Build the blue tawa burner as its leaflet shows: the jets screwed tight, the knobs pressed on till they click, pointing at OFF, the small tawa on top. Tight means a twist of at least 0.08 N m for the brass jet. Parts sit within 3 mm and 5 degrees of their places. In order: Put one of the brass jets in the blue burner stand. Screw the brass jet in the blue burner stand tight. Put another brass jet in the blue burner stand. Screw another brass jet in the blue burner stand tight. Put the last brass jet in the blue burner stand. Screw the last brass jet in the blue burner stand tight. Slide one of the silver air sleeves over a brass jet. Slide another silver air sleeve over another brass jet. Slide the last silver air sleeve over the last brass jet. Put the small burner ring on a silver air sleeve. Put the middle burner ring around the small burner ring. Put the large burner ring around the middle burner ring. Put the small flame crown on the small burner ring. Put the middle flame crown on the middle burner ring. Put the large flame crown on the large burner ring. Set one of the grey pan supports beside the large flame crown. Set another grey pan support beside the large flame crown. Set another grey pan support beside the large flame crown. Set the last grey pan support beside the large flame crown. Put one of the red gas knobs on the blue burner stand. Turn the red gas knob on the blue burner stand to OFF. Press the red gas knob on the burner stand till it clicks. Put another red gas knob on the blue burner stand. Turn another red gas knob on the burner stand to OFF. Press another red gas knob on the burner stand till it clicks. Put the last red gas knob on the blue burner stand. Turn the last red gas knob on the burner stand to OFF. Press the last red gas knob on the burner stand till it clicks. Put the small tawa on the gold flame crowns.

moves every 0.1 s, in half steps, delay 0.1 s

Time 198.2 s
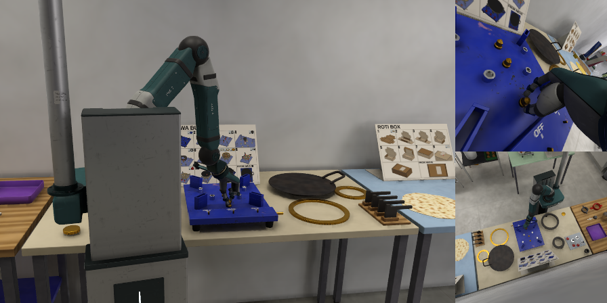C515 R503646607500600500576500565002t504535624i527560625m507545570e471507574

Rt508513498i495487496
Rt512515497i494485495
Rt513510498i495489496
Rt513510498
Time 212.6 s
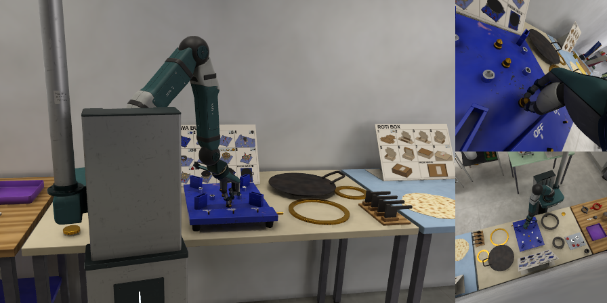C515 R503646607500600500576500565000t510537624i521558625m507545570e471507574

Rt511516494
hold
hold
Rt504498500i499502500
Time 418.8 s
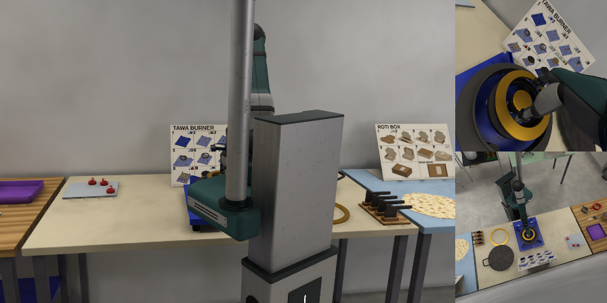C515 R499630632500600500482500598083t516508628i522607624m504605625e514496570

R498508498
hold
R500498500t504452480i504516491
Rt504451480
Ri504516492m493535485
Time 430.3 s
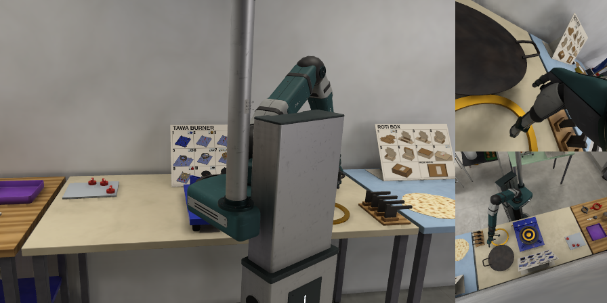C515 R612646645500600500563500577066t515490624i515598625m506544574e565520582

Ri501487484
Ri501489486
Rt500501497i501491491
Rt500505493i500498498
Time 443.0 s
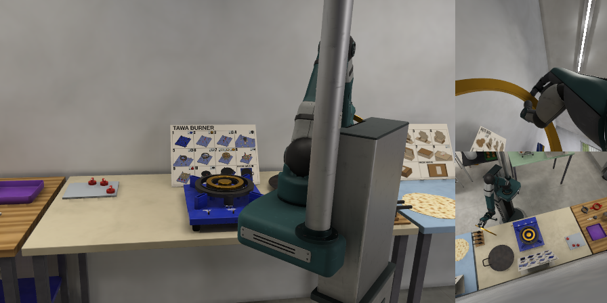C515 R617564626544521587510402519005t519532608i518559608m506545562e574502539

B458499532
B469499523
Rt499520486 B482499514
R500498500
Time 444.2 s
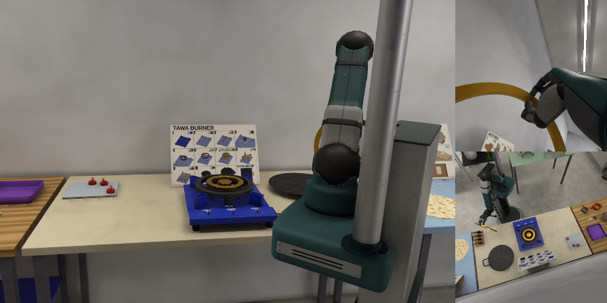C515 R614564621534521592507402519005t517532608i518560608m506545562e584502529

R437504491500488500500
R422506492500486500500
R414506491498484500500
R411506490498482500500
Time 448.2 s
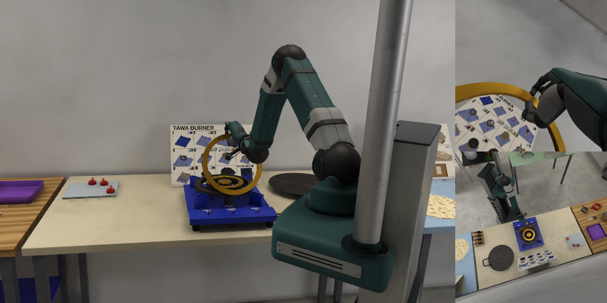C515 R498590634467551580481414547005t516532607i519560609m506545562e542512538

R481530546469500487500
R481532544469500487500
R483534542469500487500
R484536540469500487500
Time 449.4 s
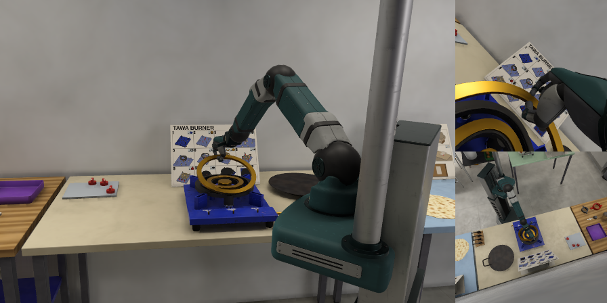C515 R489618655486593533464464586005t516532607i519560609m506545562e538526548

R499510506492500497500t503520486
R500502502
hold
hold
R500506502494500497500
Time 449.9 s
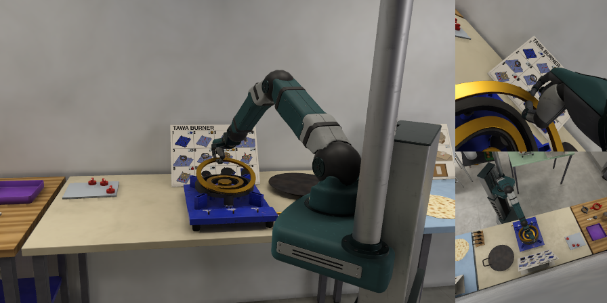C515 R489621656488595529464469588005t517532607i519560609m506545562e537530550

R497516506488500495500
R495522508487500495500
R495522508488500495500
R497522506488500495500
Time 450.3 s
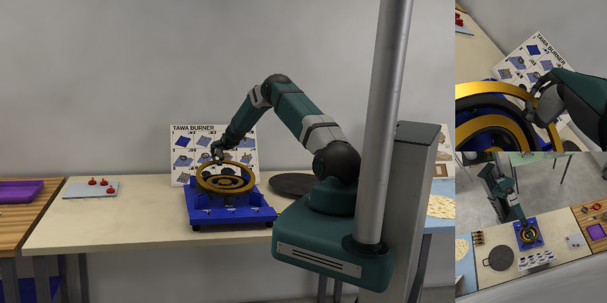C515 R488625657490597523463475590005t517532607i519560609m506545562e536534552

R497520506488500495500
R499516506490500495500
R500512504492500497500
R502506502
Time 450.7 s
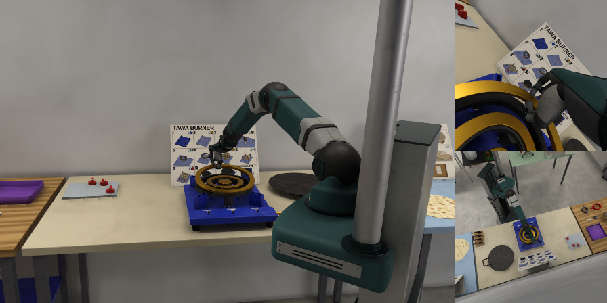C515 R487630658494599514462484591005t517532607i519560609m506545562e535541554

hold
R502496500
hold
R502496500498500500500
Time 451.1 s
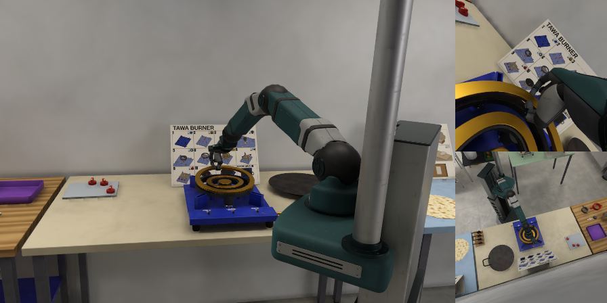C515 R487631658494599513462485591005t517532607i519560609m506545562e535541555

hold
R502500502498500498500
R499504506496500498500
R499506508494500497500
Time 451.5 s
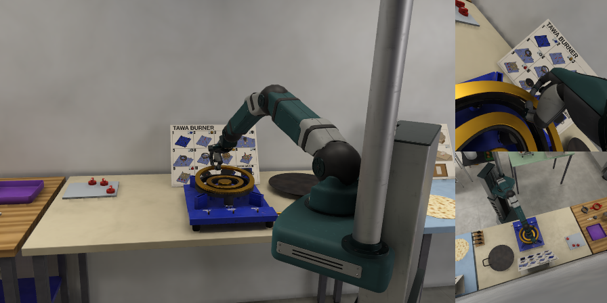C515 R487631659495599512462487591005t517532607i519560609m506545562e535543555

R497506510
R499506508496502498500
R497504508494502497500
R497506508494500497500t504520485
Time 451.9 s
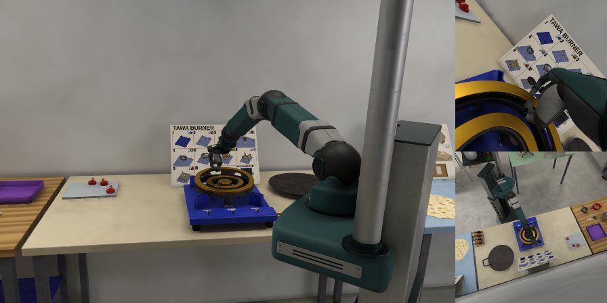C515 R487633660496599509462490592005t517532607i519560609m506545562e534546556

R497508508494500497500
R497508506494500497500
R497508506494500497500
R498506504496500498500
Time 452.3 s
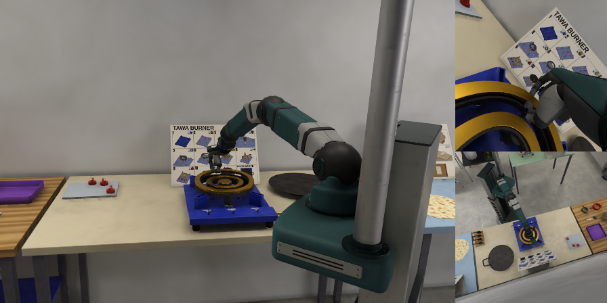C515 R487636660498600505462495592005t517532607i519560609m506545562e534551557

R500504500496500498500
R502502498
R502500498498502500500
hold
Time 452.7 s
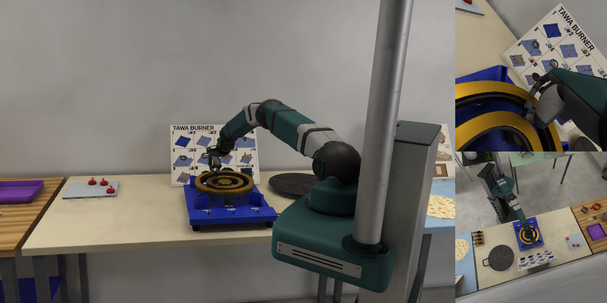C515 R487637660499600502461498592005t517532607i519560609m506545562e534553558

hold
hold
R502500500500500500500t502511494i501489494
Rt501500500i500499500
Rt500498500i500502500
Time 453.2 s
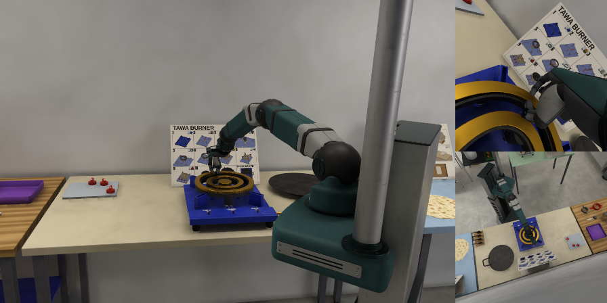C515 R487638660499600502462497592005t517532607i519560609m506545562e534553558

Rt500495500i500504499
Rt499490500i499511499m500499503
Rt500493499i499509499m500499507
R502500500t500497499i499505499m500498507
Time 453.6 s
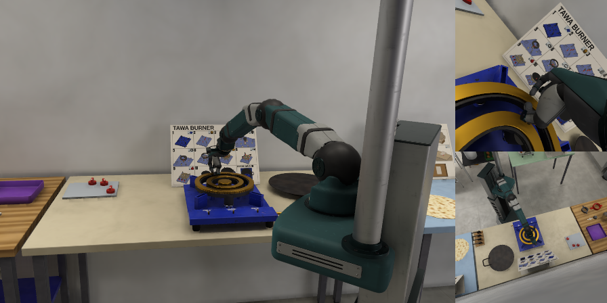C515 R487637660499600502462498592016t516525607i518567609m506544564e534553558

Ri499500499m500499507
Rt500501500m500500505
Rm500501504
hold
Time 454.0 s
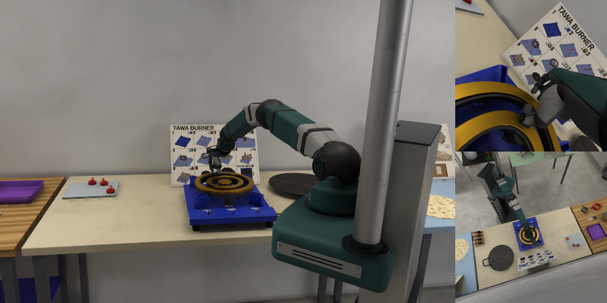C515 R487637660499600502462498592017t517524606i517570608m506543572e534553558

hold
R500456500
R500412500
R500392500
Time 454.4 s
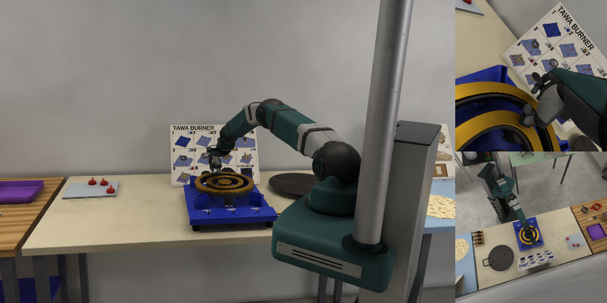C515 R487631660499600502462497592017t517524607i517569608m506544574e534547556

R500404498
R500440500
R500478500
hold
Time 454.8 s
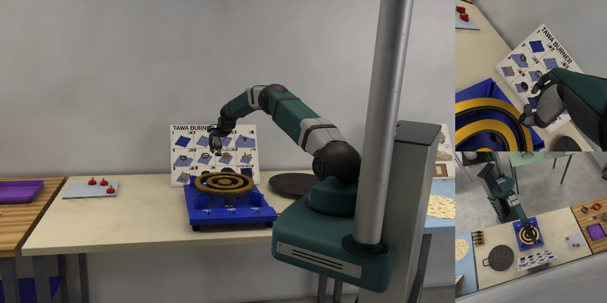C515 R487615660499600502462497592017t517524607i517569608m506544574e535541554

hold
hold
hold
B500500497
B501500490
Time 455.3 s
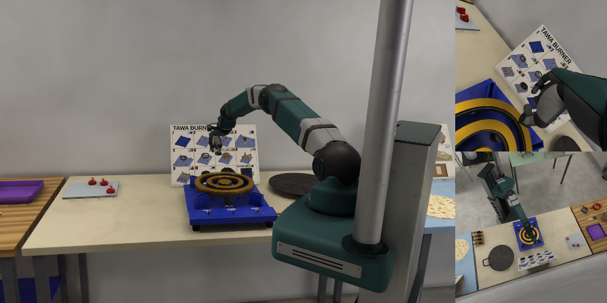C515 R487615660499600502462498592017t517524607i517569608m506544574e535541555

B501500479
R502500502 B502500469
R502500500 B502500459
R502500500 B502500450
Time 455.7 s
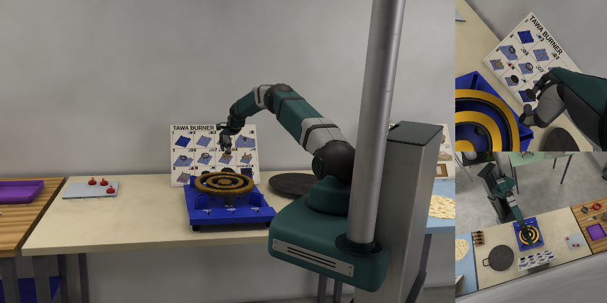C515 R504615668499600502470498595017t517524607i517569608m506544574e542541559

R502500500 B502500442
B503500434
B503500429
B503500425
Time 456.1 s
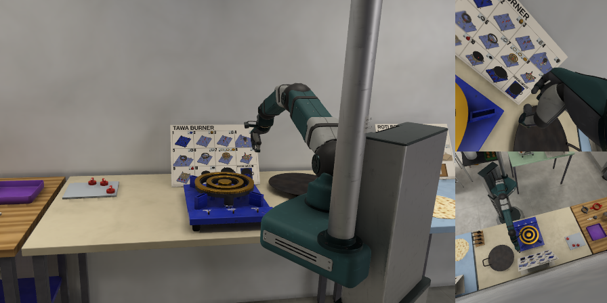C515 R537615678500600502486498599017t517524607i517569608m506544574e554541563

R500500500500500500500 B503500422
R502500500 B503500421
R502500500 B503499420
B503499422
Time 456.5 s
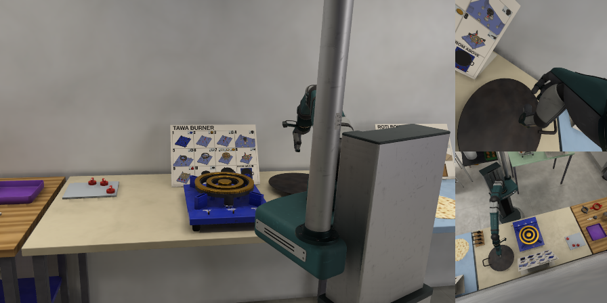C515 R591615683500600502513498599017t517524607i517569608m506544574e579541568

B503499425
B502499431
B502499436
R498500500 B501499443
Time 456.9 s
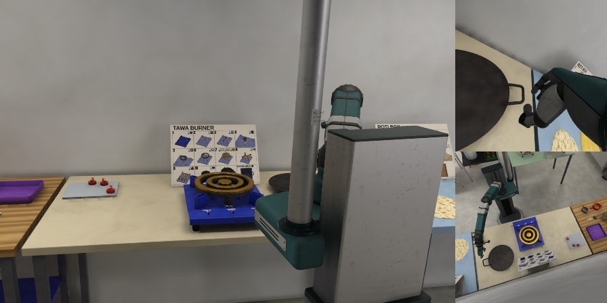C515 R634615677501600502534498594017t517524607i517569608m506544574e598541567

B501499451
R498500500 B501499461
B501499470
R498500500 B500499482
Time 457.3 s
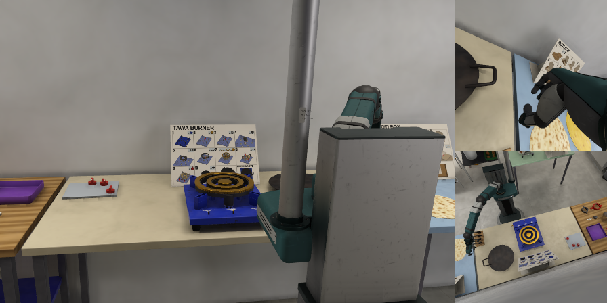C515 R655615670501600502544498590017t517524607i517569608m506544574e607541565

R498498500 B500499492
R498498500
hold
R500500500
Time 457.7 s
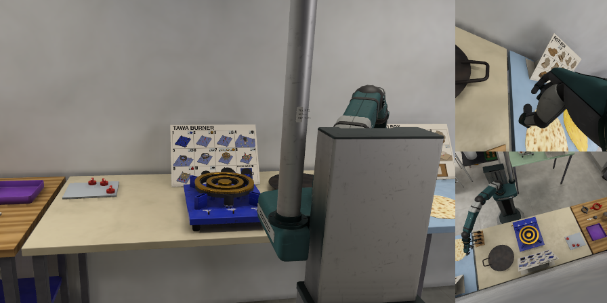C515 R659615668501600502546498589017t517524607i517569608m506544574e610541564

hold
hold
hold
R501472494499506506500 B500500500
R501448488497514512500
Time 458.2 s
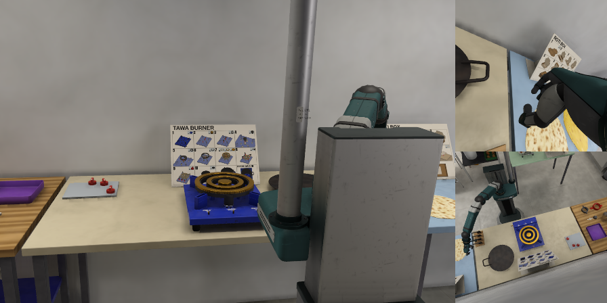C515 R659615668500600502546498589017t517524607i517569608m506544574e610541564

R502458480496520518500
R503486474494526521500
R505502474494528521500
R505506474494528521500
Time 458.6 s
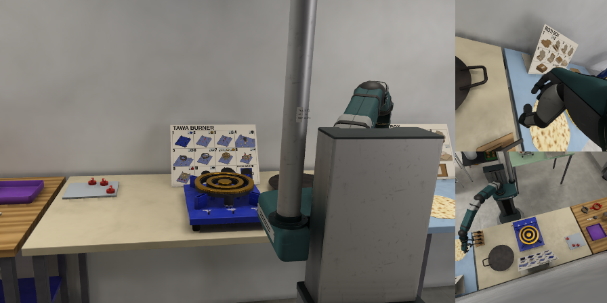C515 R659608664487599500560508580017t517524607i517569608m506544574e610537562

R503508474492530521500
R503510474492530521500
R505512472492530519500
R503512470492530519500
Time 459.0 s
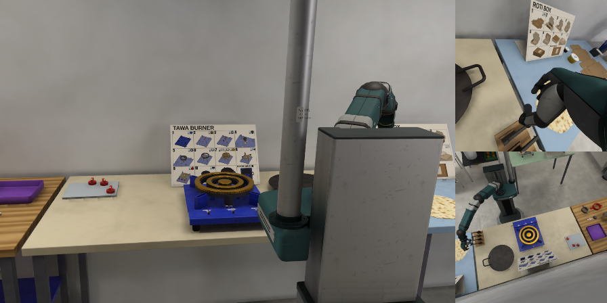C515 R659610658472596499574522564017t517524607i517569608m506544574e612538561

R503512472492530519500
R503512472492530517500
R503514472490532517500
R503512472490532517500
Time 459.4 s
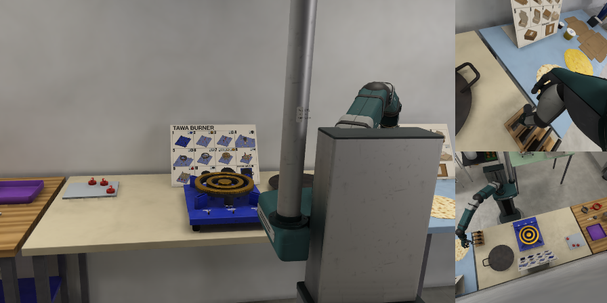C515 R659613651457590502583538541017t517524607i517569608m506544574e614538560

R503512472490532515500
R503514470490532515500
R501514470488532515500
R501512472489532513500
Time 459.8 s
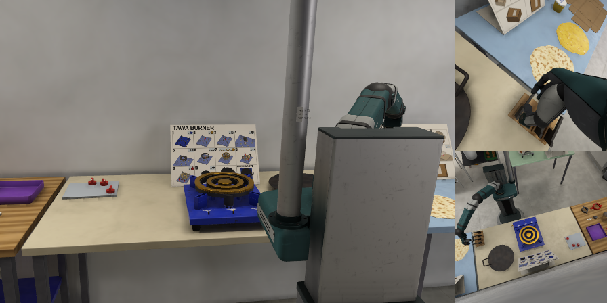C515 R659615646450586507585548520017t517524607i517569608m506544574e615538560

R501512472489532513500
R501512472489532513500
R501514470487532513500
R501514470487532511500
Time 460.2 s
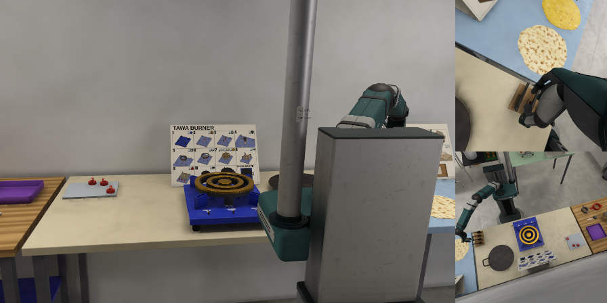C515 R659617640444582513582557495017t517524607i517569608m506544574e616539559

R501512472487532511500
R499510472487534509500
R499512472485534508500
R499512472485532508500
